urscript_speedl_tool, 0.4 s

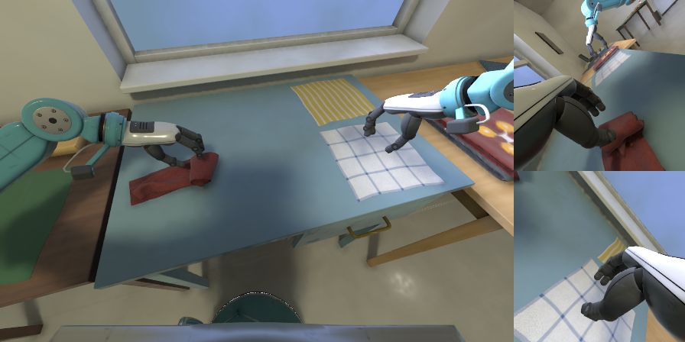R 294 306 314, 1 100 0, -42 1 91, 46, tips 15 17 124, 21 77 125, 4 78 125. L -166 341 282, 34 93 11, -89 36 -27, 36, tips 15 -21 124, 21 -72 125, 4 -73 125. Base. Head 0 54. Camera 1210, 0 81 58, 100 0 0

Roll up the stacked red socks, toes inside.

speedl(in_tool([0.000, 0.000, 0.000, 0.00, 0.00, 0.00]), a=5) # right
rq_move(133) # right
set_thumb([0.000, 0.000, 0.000]) # right
set_index([0.000, 0.000, 0.000]) # right
set_middle([0.000, 0.000, 0.000]) # right
speedl(in_tool([0.000, -0.038, 0.020, -0.63, 0.02, 0.23]), a=5) # left
rq_move(158) # left
set_thumb([0.000, 0.000, 0.000]) # left
set_index([0.000, 0.000, 0.000]) # left
set_middle([0.000, 0.000, 0.000]) # left
set_base([0.000, 0.000, 0.000])
set_head([0.00, 0.00])
